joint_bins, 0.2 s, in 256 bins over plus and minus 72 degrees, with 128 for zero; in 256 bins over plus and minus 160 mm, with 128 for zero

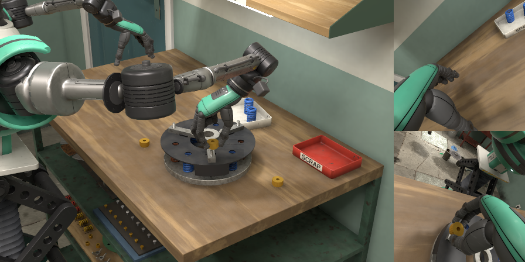R joints 119 62 -118 83 127 -111 -133, 419 -365 128, -2 -1 -100, -90 44 1, 18, tips 15 30 124, 24 63 125, 5 63 125, -10 43 56, -22 42 51. L joints 77 56 -61 126 54 -89 62, 485 154 149, 0 -1 -100, -100 0 0, 96, tips 15 12 123, 21 -106 124, 4 -106 125, -13 -107 122, -28 -104 102. Torso joints 240. Base. Camera -244 -1310 796, 48 73 -48, 84 -55 0

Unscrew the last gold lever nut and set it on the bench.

135 140 125 131 133 138 153 9 128 128 128 128 128 128 128 128 128 128 128 128 128 128 128 129 128 129 128 129 127 128 255 128 128 128 128 128 128 128 128 128 128 128 128 128 128 128 125 128 128 128
